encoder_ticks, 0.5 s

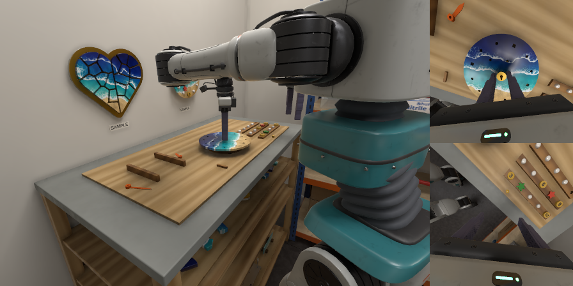R joints 97 49 -94 106 -85 90 -7, 449 -223 121, 0 1 -100, 89 -45 0, 99. L joints 86 24 -90 84 86 -87 -61, 508 102 59, 0 0 -100, 86 -51 0, 31. Torso joints 379. Base. Camera -206 527 334, 83 -44 -35, -47 -88 -2
3147,2611,984,3253,1076,3070,1971,99,3024,2326,1019,3007,3030,1054,1356,31,379,0,0,2048

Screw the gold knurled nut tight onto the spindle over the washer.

3146,2610,983,3252,1076,3070,1970,99,3022,2325,1019,3005,3028,1055,1355,20,379,0,0,2048
